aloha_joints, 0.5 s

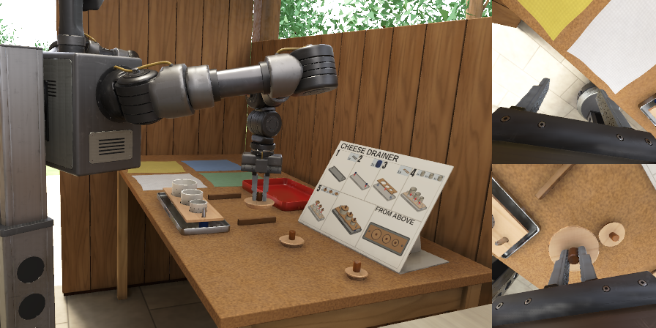R joints 111 50 -117 127 -74 4 -53, 422 -334 126, 0 0 -100, 60 -80 0, 17. L joints 120 43 -134 74 -73 27 -61, 578 479 202, 0 0 -100, 3 -100 0, 80. Torso joints 713. Base. Camera -558 -1068 458, 76 62 -19, 64 -77 6
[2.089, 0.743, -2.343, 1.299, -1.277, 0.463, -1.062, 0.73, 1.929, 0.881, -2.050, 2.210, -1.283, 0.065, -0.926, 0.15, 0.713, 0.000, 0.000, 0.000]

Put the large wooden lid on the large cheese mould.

[2.088, 0.743, -2.343, 1.298, -1.277, 0.464, -1.062, 0.73, 1.921, 0.569, -2.015, 2.172, -1.202, 0.106, -0.655, 0.10, 0.713, 0.000, 0.000, 0.000]
